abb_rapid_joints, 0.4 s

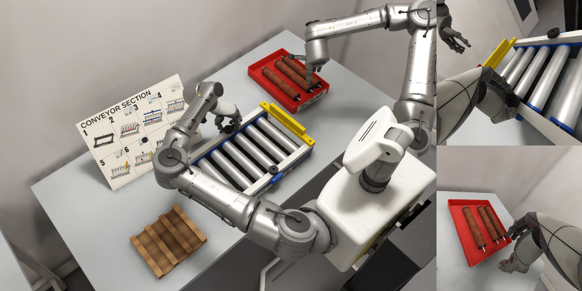R joints 118 76 -114 112 -101 85 -66, 560 -344 221, 0 0 -100, 52 -85 0, 59, tips 12 13 134, 25 88 136, 7 88 136, -12 89 131. L joints 84 41 -76 87 124 -66 -63, 624 19 113, 1 0 -100, 46 89 0, 27, tips 15 -29 134, 24 -73 136, 6 -71 135, -11 -68 131. Torso joints 696. Base. Camera -102 595 1303, 47 -34 -82, -62 -79 -3
T_ROB_R: MoveAbsJ [117.9,75.7,-114.5,112.0,-101.2,84.6,-66.4], vmax, fine, tool0;
T_ROB_R: g_MoveTo 58.5;
T_ROB_R: Set_thumb [12.5,13.3,134.1];
T_ROB_R: Set_index [24.9,88.0,135.8];
T_ROB_R: Set_middle [6.9,88.0,135.6];
T_ROB_R: Set_ring [-11.6,88.8,131.5];
T_ROB_L: MoveAbsJ [84.5,40.7,-75.6,86.9,124.1,-66.4,-62.9], vmax, fine, tool0;
T_ROB_L: g_MoveTo 27.4;
T_ROB_L: Set_thumb [15.0,-28.5,133.8];
T_ROB_L: Set_index [24.5,-73.5,135.5];
T_ROB_L: Set_middle [5.9,-70.8,135.0];
T_ROB_L: Set_ring [-11.5,-67.6,131.0];
Set_torso [695.7];
Set_base [0.0,0.0,0.0];

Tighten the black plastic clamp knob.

T_ROB_R: MoveAbsJ [118.0,75.8,-114.4,112.1,-101.1,84.7,-66.4], vmax, fine, tool0;
T_ROB_R: g_MoveTo 58.7;
T_ROB_R: Set_thumb [12.2,12.8,134.6];
T_ROB_R: Set_index [24.9,88.2,135.8];
T_ROB_R: Set_middle [6.9,88.1,135.6];
T_ROB_R: Set_ring [-11.5,89.0,131.5];
T_ROB_L: MoveAbsJ [86.7,28.7,-73.7,69.1,127.0,-94.0,-96.9], vmax, fine, tool0;
T_ROB_L: g_MoveTo 11.2;
T_ROB_L: Set_thumb [14.0,-48.7,127.7];
T_ROB_L: Set_index [23.4,-58.1,131.4];
T_ROB_L: Set_middle [6.0,-66.3,133.1];
Set_torso [694.9];
Set_base [0.1,0.0,0.0];
